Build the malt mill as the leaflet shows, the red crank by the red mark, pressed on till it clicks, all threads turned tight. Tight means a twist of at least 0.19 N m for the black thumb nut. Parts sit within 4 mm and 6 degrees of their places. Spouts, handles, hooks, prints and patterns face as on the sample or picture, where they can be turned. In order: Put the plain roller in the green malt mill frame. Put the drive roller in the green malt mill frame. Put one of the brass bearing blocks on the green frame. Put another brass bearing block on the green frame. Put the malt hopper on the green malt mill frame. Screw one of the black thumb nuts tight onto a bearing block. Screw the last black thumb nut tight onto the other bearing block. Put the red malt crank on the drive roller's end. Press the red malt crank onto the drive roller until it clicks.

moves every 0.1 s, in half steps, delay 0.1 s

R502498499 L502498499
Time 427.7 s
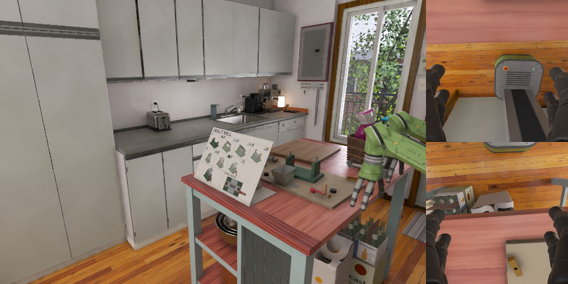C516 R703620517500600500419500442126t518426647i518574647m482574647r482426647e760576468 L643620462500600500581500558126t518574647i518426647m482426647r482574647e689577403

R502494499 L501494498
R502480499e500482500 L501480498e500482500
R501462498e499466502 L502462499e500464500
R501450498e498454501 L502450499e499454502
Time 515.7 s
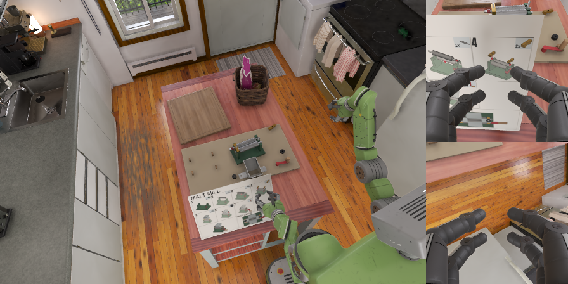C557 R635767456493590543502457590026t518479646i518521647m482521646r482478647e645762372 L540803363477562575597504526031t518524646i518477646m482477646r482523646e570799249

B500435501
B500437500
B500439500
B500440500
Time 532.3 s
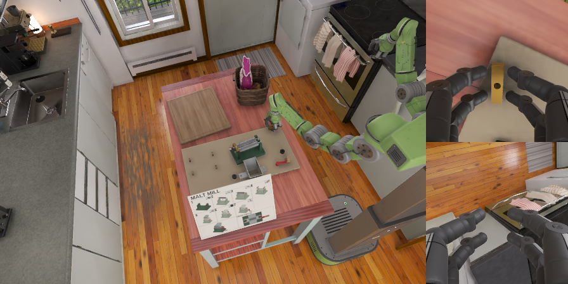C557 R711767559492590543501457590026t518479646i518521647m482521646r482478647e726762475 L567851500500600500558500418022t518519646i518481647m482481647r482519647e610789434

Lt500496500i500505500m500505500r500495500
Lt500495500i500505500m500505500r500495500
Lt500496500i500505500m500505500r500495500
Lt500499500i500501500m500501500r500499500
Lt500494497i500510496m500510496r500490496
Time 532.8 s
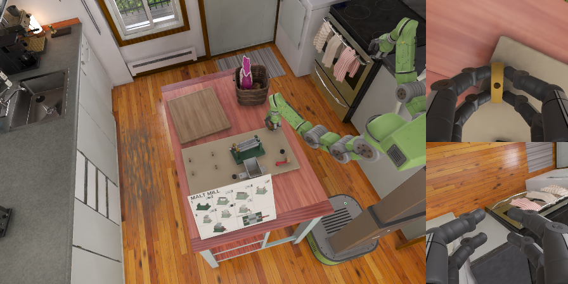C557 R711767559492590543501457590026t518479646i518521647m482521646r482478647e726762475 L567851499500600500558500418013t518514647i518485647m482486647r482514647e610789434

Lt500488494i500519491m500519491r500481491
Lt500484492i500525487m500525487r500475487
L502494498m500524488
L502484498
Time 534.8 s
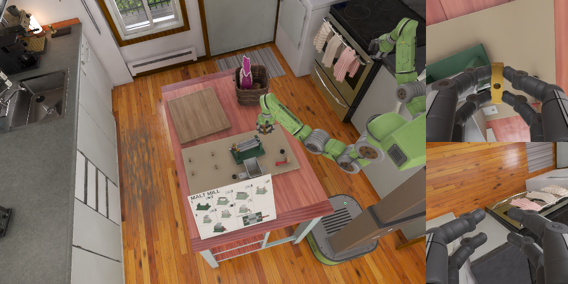C557 R711767559492590543501457590026t518479646i518521647m482521646r482478647e726762475 L548817467500600501600500508010t518513646i518487646m482487646r482513646e604776418

L472486446498452500500
L481490461500466500500
L487492476500480500500
L496496489500490500500
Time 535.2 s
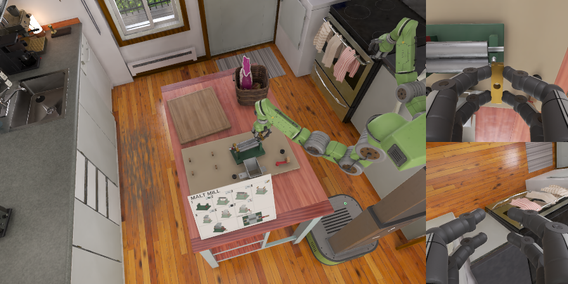C557 R711767559492590543501457590026t518479646i518521647m482521646r482478647e726762475 L543816459501600501594499534010t518513646i518487646m482487646r482513646e603774415

hold
hold
hold
hold
L501502504
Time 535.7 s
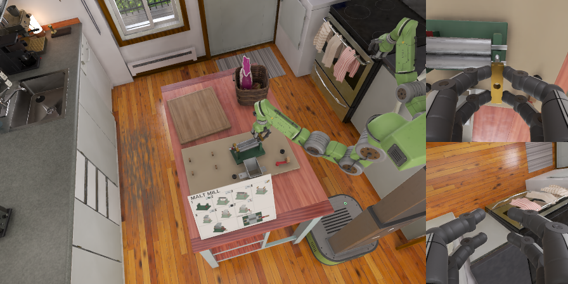C557 R711767559492590543501457590026t518479646i518521647m482521646r482478647e726762475 L542816459500600501593499536010t518513646i518487646m482487646r482513646e603773414

L498506511498500502500
L495510519
L494514523
L495516517500502500500
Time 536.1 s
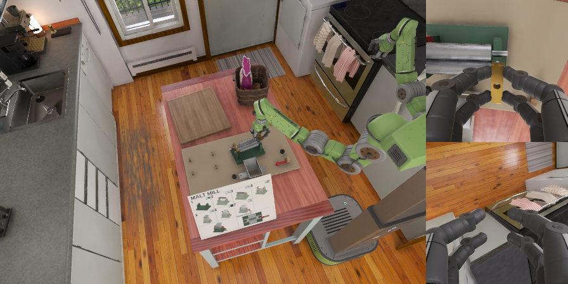C557 R711767559492590543501457590026t518479646i518521647m482521646r482478647e726762475 L541818462500600500593500536010t518513646i518487646m482487646r482513646e601774417

L499516506
L502516500
L504516497
L504512497
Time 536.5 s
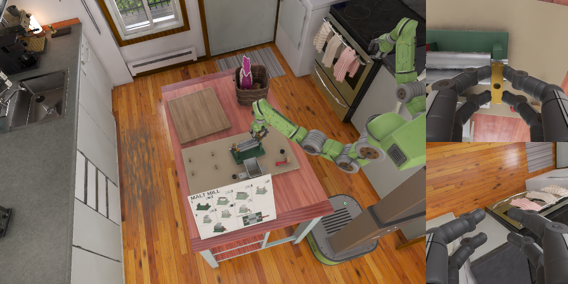C557 R711767559492590543501457590026t518479646i518521647m482521646r482478647e726762475 L540822464500600499594500535010t518513646i518487646m482487646r482513646e601775418

L504510499
L504506499
L502504498
L502500498
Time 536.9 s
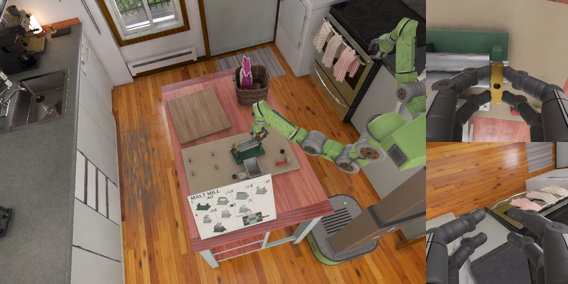C557 R711767559492590543501457590026t518479646i518521647m482521646r482478647e726762475 L540824464500600500594500535010t518513646i518487646m482487646r482513646e601777418

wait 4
L504496497
hold
hold
hold
L502502498
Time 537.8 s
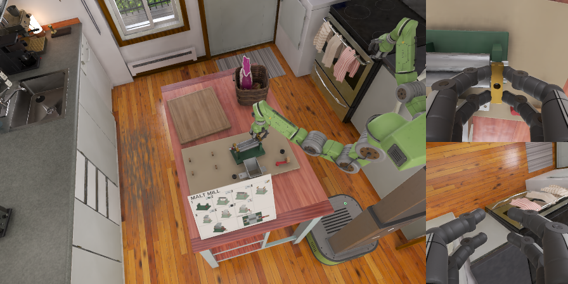C557 R711767559492590543501457590026t518479646i518521647m482521646r482478647e726762475 L541824463500600500594500535010t518513646i518487646m482487646r482513646e601777417

L502508498
Re498498502 L504516497e500518502
L504520499
L504518499
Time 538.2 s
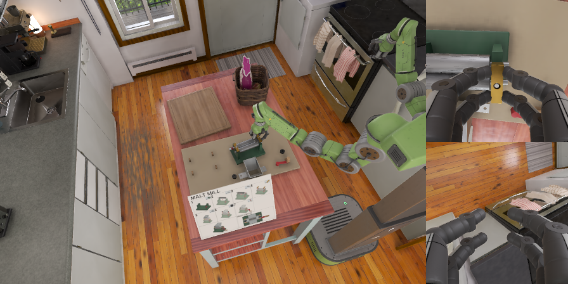C557 R711767559492590543501457590026t518479646i518521647m482521646r482478647e726762475 L541827463500600500594500535010t518513646i518487646m482487646r482513646e601778417

L502510498
L502506498
hold
hold
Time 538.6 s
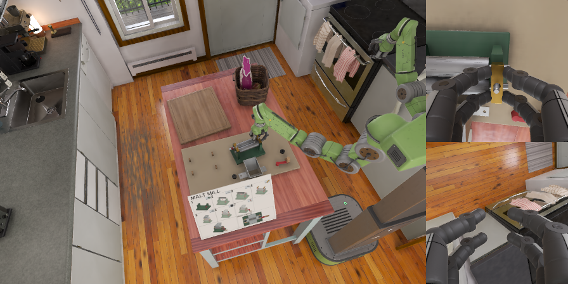C557 R711767559492590543501457590026t518479646i518521647m482521646r482478647e726762475 L540829463500600500594500535009t518513646i518487646m482487646r482513646e601780417

hold
L504500497t500489495i500518492m500518492r500482492
L504498497t500496499i500506498m500506498r500494498
L504498497t500501500i500499500m500499500r500501500
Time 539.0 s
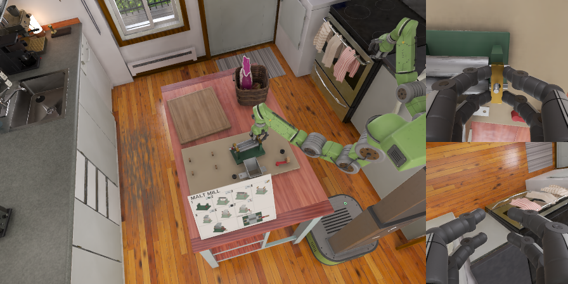C557 R711767559492590543501457590026t518479646i518521647m482521646r482478647e726762475 L541829463500600500594501535010t518513646i518487646m482487646r482513646e601781417

L504496497t500501500m500499500r500501500
L504488497t500502500i500498500m500498500r500501500
L504474497500500502500t500502500i500498500m500498500r500502500
L501450496t500505500i500494500m500494500r500506500
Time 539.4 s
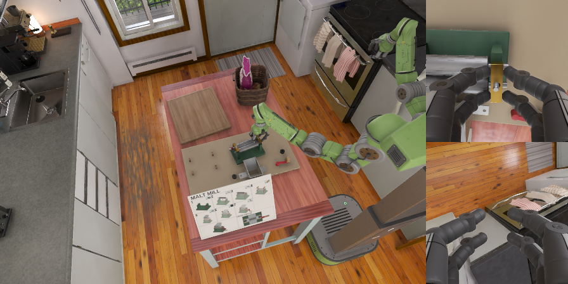C557 R711767559492590543501457590026t518479646i518521647m482521646r482478647e726762475 L541828463500600499594500535015t518515646i518485646m482484646r482515646e601780417

R504498497 L501432492t500511500i500488500m500488500r500512500
L498430480500502500500t500516500i500484500m500484500r500516500
L494438467t500518500i500482500m500482500r500518500
Re498502502 L488452445500504498500t500518500i500481500m500481500r500519500e496462478
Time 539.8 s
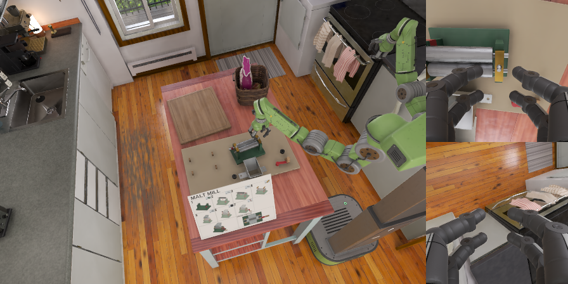C557 R711767559492590543501457590026t518479646i518521647m482521646r482478647e726762475 L540815461499600500594501534042t518529646i518472646m482472646r482528647e601774417

L480464426500504498500t500518500i500481500m500481500r500519500
L475478407500506500500t500518500i500481500m500481500r500519500
L472492393498506500500t500514500i500485500m500485500r500515500
L472500393498506500500
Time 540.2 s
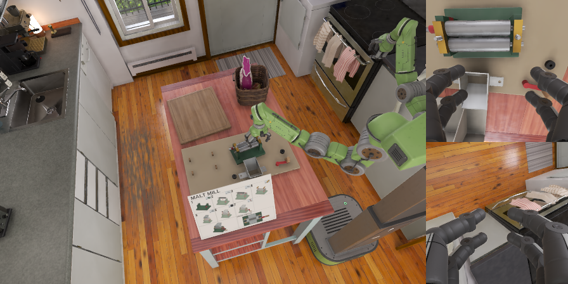C557 R711767559492590543501457590026t518479646i518521647m482521646r482478647e726762475 L535809445499600500595501531087t518552647i518449647m482449647r482551647e601769410

L476508401500506500500
L481522416
L484532434498504500500
L490546457
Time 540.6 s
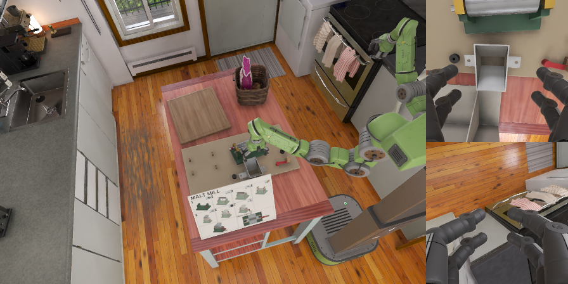C557 R711767559492590543501457590026t518479646i518521647m482521646r482478647e726762475 L530813424499600500596501527099t518557646i518443647m482443647r482557647e600773400

L495554474
L500558488500500500500
L503552495
L504538497
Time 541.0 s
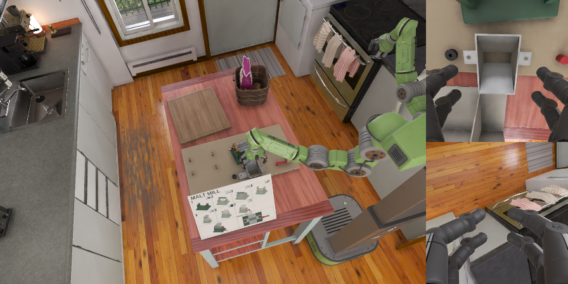C557 R711767559492590543501457590026t518479646i518521647m482521646r482478647e726762475 L529825420500600500596500526099t518557646i518443647m482443647r482557647e601780399

L504524499
hold
hold
L502498498
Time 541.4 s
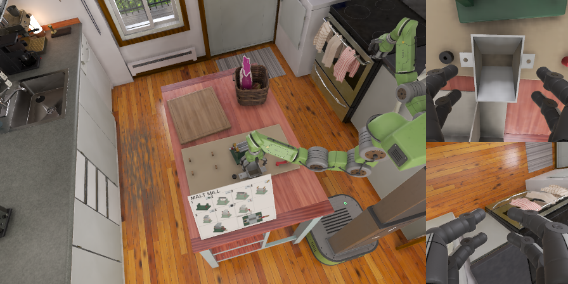C557 R711767559492590543501457590026t518479646i518521647m482521646r482478647e726762475 L529828420499600500596501526099t518558646i518443647m482443647r482557647e601782398

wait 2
L502504500
L502510500
L502520500
L502526500
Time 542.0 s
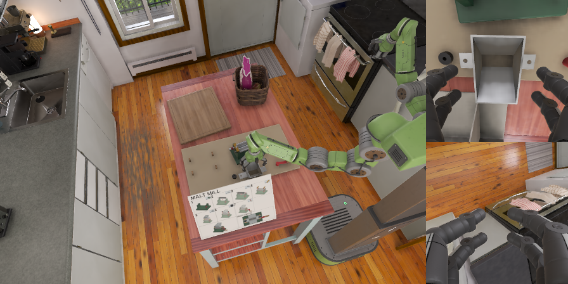C557 R711767559492590543501457590026t518479646i518521647m482521646r482478647e726762475 L529830421499600500596501526099t518558646i518443647m482443647r482557647e601783398

L502534500
L502538500
L502536500502500500500
L504530497
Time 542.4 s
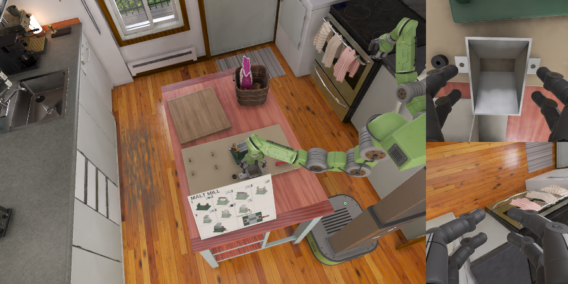C557 R711767559492590543501457590026t518479646i518521647m482521646r482478647e726762475 L529838421500600500596500526099t518558646i518443647m482443647r482557647e602786398

L504520497500500500500
L504512497
L502506500
hold
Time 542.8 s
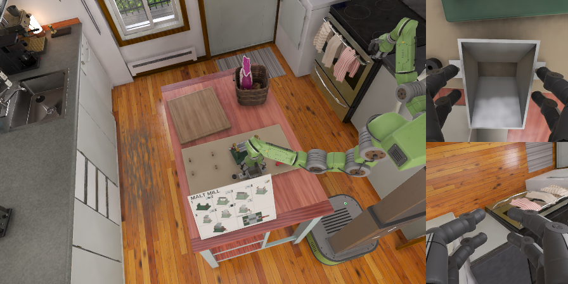C557 R711767559492590543501457590026t518479646i518521647m482521646r482478647e726762475 L529842421500600500597500526099t518558646i518443647m482443647r482557647e602787398

hold
hold
L504496497t500492500i500505500m500505500r500496500
L504494497500498500500
Li500505500r500496500
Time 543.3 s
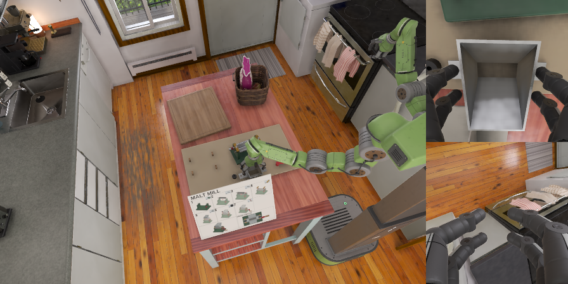C557 R711767559492590543501457590026t518479646i518521647m482521646r482478647e726762475 L529842421500600500596500527089t518552647i518446647m482446647r482554647e602787398

Lt500499500i500505500m500505500r500496500
Li500505500m500505500r500496500
Lt500499500i500505500m500505500r500495500
Lt500498500i500505500m500505500r500495500
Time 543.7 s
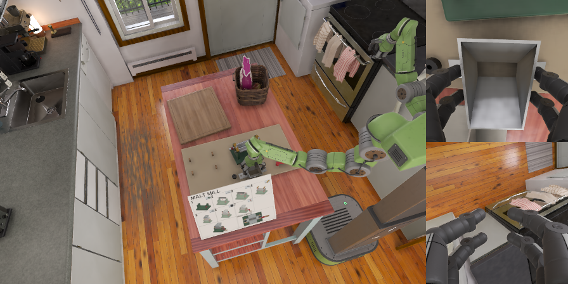C557 R711767559492590543501457590026t518479646i518521647m482521646r482478647e726762475 L529842421500600500596500527083t518550647i518452647m482451647r482550647e602787398

Lt500497500i500505500m500505500r500495500
Lt500497500i500505500m500505500r500495500
Lt500497500i500505500m500505500r500495500
Lt500497500i500501500m500500499r500500499
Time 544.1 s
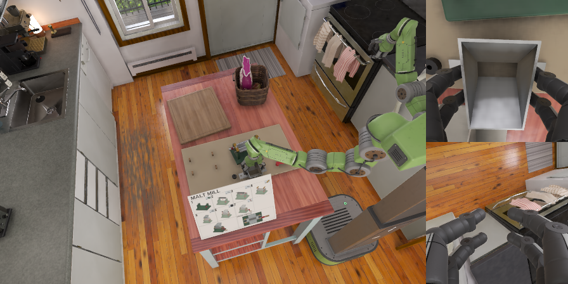C557 R711767559492590543501457590026t518479646i518521647m482521646r482478647e726762475 L529842421500600500596500527075t518547647i518456647m482455646r482546646e602787398

Lt500501500i500499500m500499500
Lt500495500i500510499m500510499r500490499
L504496499t500487499i500521497m500521498r500479498
L504484499t500481498i500529495m500528495r500472496
L502468500i500527495r500472496
L502440500
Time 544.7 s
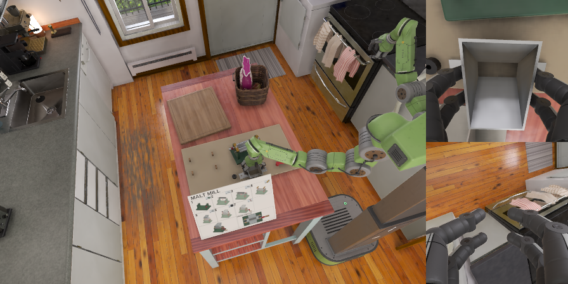C557 R711767559492590543501457590026t518479646i518521647m482521646r482478647e726762475 L529841421500600500596500527071t518545646i518458646m482457646r482545646e602787398

L502418502m500526496
L500408512
L498414525500498500500
L497424541500496500500
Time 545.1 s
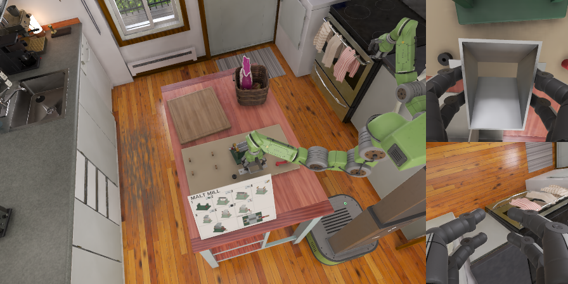C557 R711767559492590543501457590026t518479646i518521647m482521646r482478647e726762475 L529825423500600500596500527071t518545646i518458646m482458646r482545646e600778400

L496434556500494500500e479458530
L495444574500494500500e473464540
L495454584500494500500e470464546
L495464584500494500500e472464546
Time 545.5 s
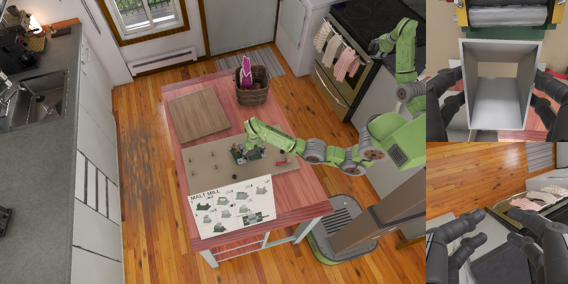C557 R711767559492590543501457590026t518479646i518521647m482521646r482478647e726762475 L527813436500600500595500531071t518545646i518458646m482458646r482545646e595769408

L495472574502492500500e477468543
L498480553e483476531
L501486530500498502500e489486520
L503492514e496494511
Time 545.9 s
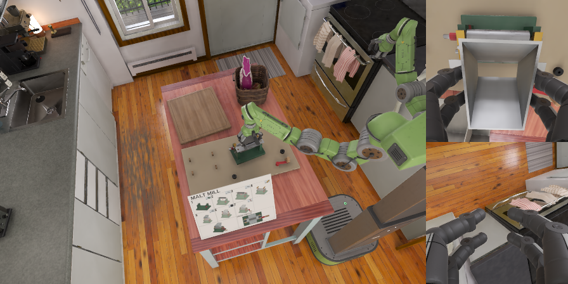C557 R711767559492590543501457590026t518479646i518521647m482521646r482478647e726762475 L526808449501600500594499535071t518545646i518458646m482458646r482545646e591764413

Le497498505
L504496497
hold
hold
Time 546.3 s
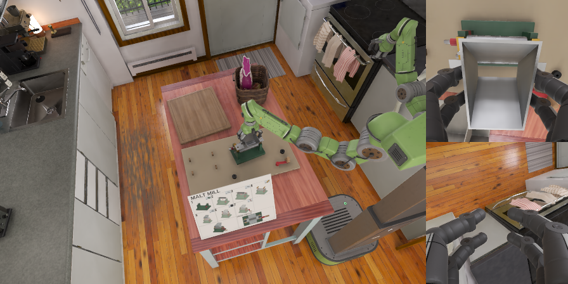C557 R711767559492590543501457590026t518479646i518521647m482521646r482478647e726762475 L526808451500600500594500535071t518545646i518458646m482458646r482545646e591764415

L501498506
L497500515
L494502521502498500500
L492504524
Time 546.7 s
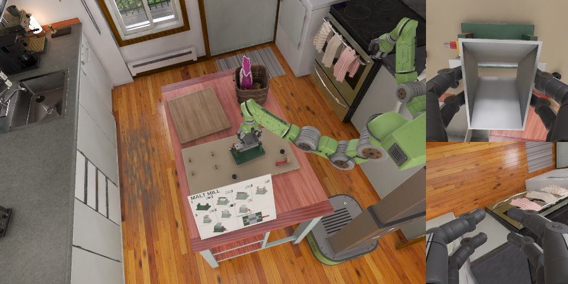C557 R711767559492590543501457590026t518479646i518521647m482521646r482478647e726762475 L524809454500600500593500536071t518545646i518458646m482458646r482545646e590763416

L495508517
L499512506
L504512499
L506510497
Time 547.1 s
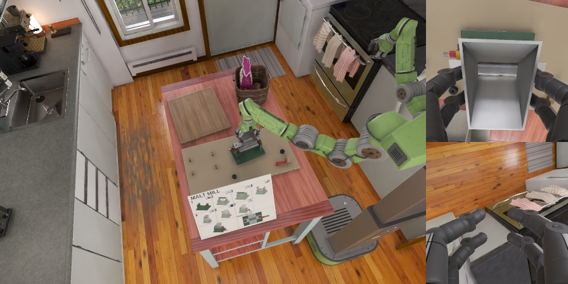C557 R711767559492590543501457590026t518479646i518521647m482521646r482478647e726762475 L523811457500600500593500536071t518545646i518458646m482458646r482545646e588763418

L504504497
L504502497
hold
hold
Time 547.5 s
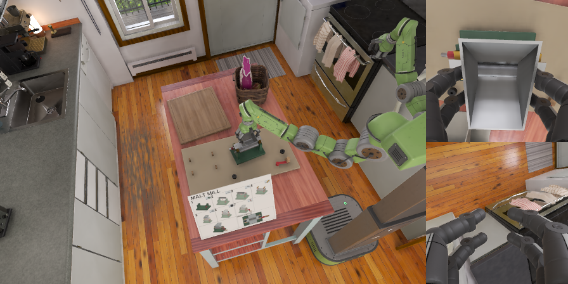C557 R711767559492590543501457590026t518479646i518521647m482521646r482478647e726762475 L523813457500600500593500536071t518545646i518458646m482458646r482545646e589765418

hold
L504500499
L504506499
L504508497
L504506497
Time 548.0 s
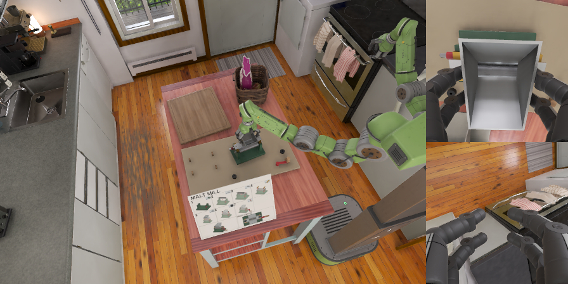C557 R711767559492590543501457590026t518479646i518521647m482521646r482478647e726762475 L523815457500600500593500536071t518545646i518458646m482458646r482545646e589766418

L504502497
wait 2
L504498497t500491499i500513499m500513499r500486499
Lt500501500i500501500m500501500r500500501
Li500499500m500499500r500501500
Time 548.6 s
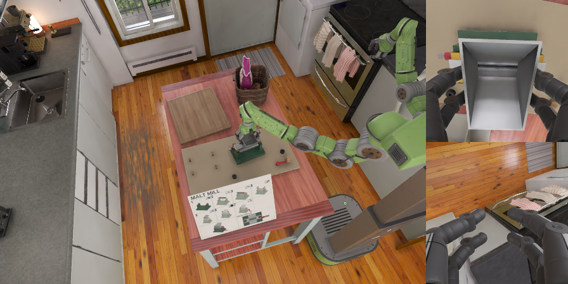C557 R711767559492590543501457590026t518479646i518521647m482521646r482478647e726762475 L523816457500600500593500536074t518547646i518457646m482456646r482546646e589766417

L504496497t500501500i500499500m500499500r500501500
L504488497t500502500i500498500m500498500r500501500
L502476498t500502500i500498500m500498500r500502500
L502460500t500508500i500490500m500490500r500508500
L504450499t500507500i500490500r500508500
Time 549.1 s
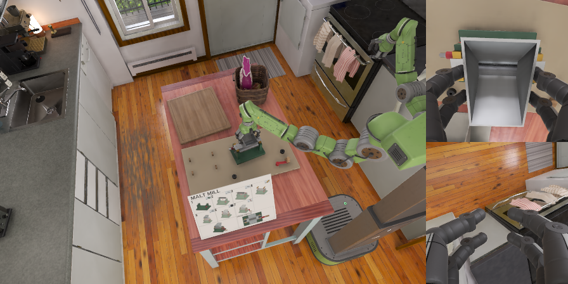C557 R711767559492590543501457590026t518479646i518521647m482521646r482478647e726762475 L523814457500600500593500536077t518548646i518455646m482455646r482548646e589765417

L506454497r500505500
L504466497t500501500
L502482498
hold
